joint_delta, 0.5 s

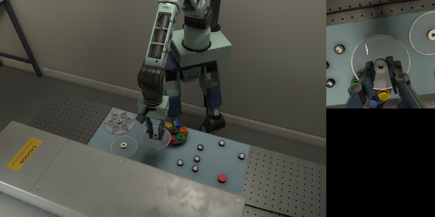R joints 42 41 8 80 -6 58 -2, 497 -346 115, 1 0 -100, -51 -86 0, 24. Torso joints 383. Camera 1124 -484 941, -66 18 -73, 29 96 -2

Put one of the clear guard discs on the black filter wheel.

R453366485691521440624489
